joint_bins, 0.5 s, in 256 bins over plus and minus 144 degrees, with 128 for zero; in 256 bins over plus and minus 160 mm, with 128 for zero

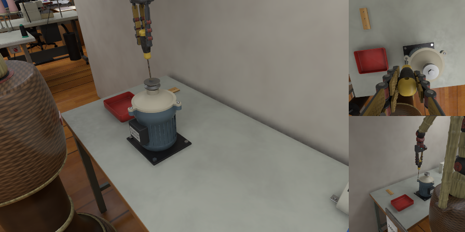R joints 0 5 31 100 0 45 -8, 540 5 384, 0 0 -100, 14 -99 0, 31. Torso joints 377. Base. Camera 278 -806 623, 33 76 -55, 90 -43 -5

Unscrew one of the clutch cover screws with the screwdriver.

127 128 128 128 128 128 184 0 128 128 128 128
